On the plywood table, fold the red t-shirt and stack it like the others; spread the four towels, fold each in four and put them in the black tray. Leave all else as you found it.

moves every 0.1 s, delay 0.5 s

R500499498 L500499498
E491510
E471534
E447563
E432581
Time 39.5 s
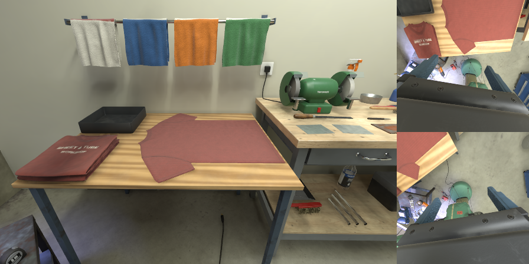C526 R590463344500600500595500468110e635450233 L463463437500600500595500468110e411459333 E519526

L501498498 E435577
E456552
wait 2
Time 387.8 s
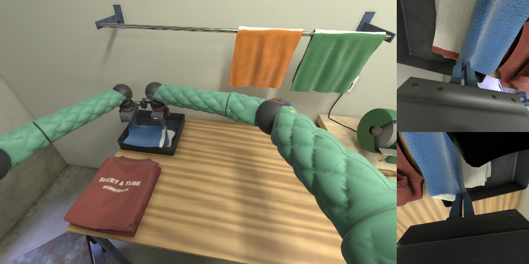C542 R455655436502600508515492598006e561585362 L415662444502600509485509401008e355598326 E500541

R504515517503500499500 L503510515503500500500
R503515513503500500500 L502510513503500500500
R503517511503500500500 L503511511503500500500
R504517510503500500500 L503511510503500500500
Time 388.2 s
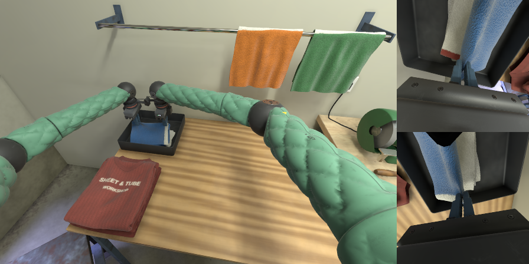C542 R457662448502599511515489598006e555587361 L416665454502599510485510402008e362599331 E500541

R502518507 L502513508503500500500
R501518504502500500500e472509493 L502513506503500500500
R501511501502500499500 L502508502
hold
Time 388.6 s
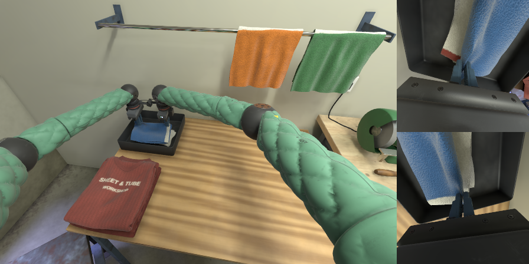C542 R458669454502599515515485598006e550590360 L417671460502599514485514402008e367601334 E500541

R502498498 L500498499501500500500
hold
L501499499
L501499500
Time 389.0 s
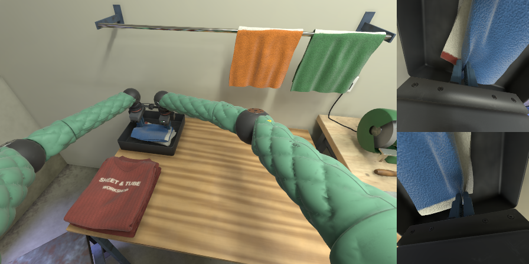C542 R458676456503598517515483597006e546592359 L418676462502599516485517402008e370603335 E500541

R501498499501500500500 L501497504
R501498499502500500500 L502494508501499500500
R502497499503500500500 L503494509
L503495509
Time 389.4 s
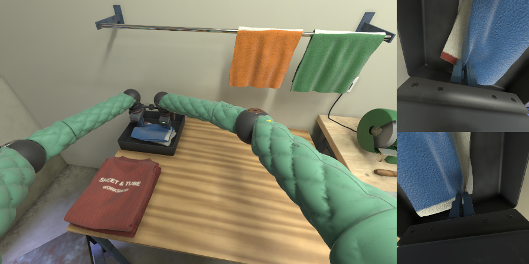C542 R458676456503598517515483597006e546592359 L418676462503599517485517403008e370604335 E500541

R502498499502500500500 L502498509501500500500
L502499509
R501499499501500500500 L501500507
R501499499501500500504 L501499506501500500510
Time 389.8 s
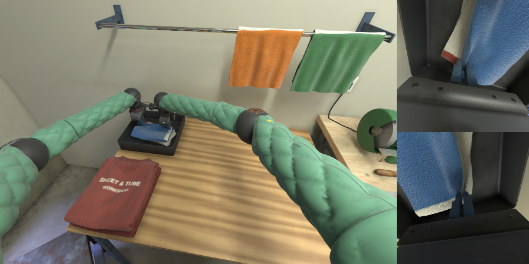C542 R459676456503598520515480597006e548592359 L418675466503599517486517402008e373603337 E500541

R501498499 L501499503
R502497500501500500508 L501498501
R501496500 L501498501500500501497
R502496501501500500508 L501497502500500501506
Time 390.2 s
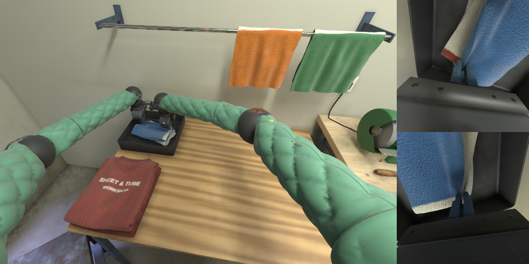C542 R458676456503598522515478596006e548592359 L419676469503598517486517403008e377603339 E500541

R501496503 L502496503
R502496504501500500500 L502496504
R502496505502499500500 L503496507501500500500
R503496508 L503497510502500500500
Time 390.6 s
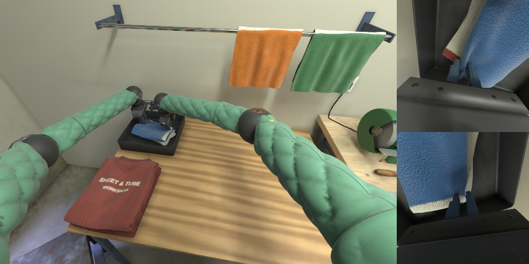C542 R459676457503597523515477596024e549592359 L419676471503598517486517403018e378603340 E500541

R503496510502500499500 L503497512
R503496510 L503497513502500500500
R503496508502500500500 L503496511
R502495504 L502495508502500500500
